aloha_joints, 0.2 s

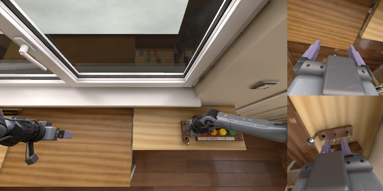R joints 60 52 -118 99 -40 -25 40, 310 -305 103, 0 0 -100, 100 0 0, 36. L joints 19 95 -34 141 -77 -9 138, 254 388 386, 0 0 -100, 0 -100 0, 94. Torso joints 699. Base. Head 0 69. Camera 216 0 986, 36 0 -93, 0 -100 0
[0.334, 1.653, -0.597, 2.457, -1.343, -0.152, 2.403, 1.00, 1.045, 0.902, -2.054, 1.722, -0.698, -0.434, 0.703, 0.38, 0.699, 0.000, 0.000, 0.000, 0.002, 1.200]

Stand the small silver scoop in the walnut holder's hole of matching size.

[0.334, 1.653, -0.597, 2.458, -1.343, -0.152, 2.403, 1.00, 1.016, 0.878, -2.055, 1.672, -0.667, -0.424, 0.682, 0.38, 0.699, 0.000, 0.000, 0.000, 0.002, 1.200]
